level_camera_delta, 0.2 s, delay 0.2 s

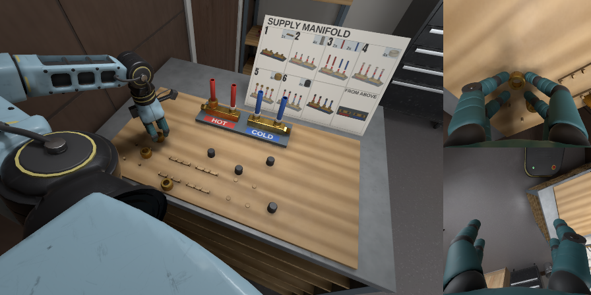R 504 201 -11, 0 100 0, -72 0 69, 112, tips 19 -66 131, 19 66 131, -19 66 131, -19 -66 131. L -203 512 449, 0 100 0, 55 0 -83, 23, tips 18 19 131, 19 -20 131, -19 -20 131, -19 20 131. Base. Head 44 53. Camera 561, 0 80 60, 100 0 0

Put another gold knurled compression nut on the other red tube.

R500500500500500500500t500500500i500500500m500500500r500500500 L500514500500500500501t500501500i500500500m500500500r500501500 B500500500
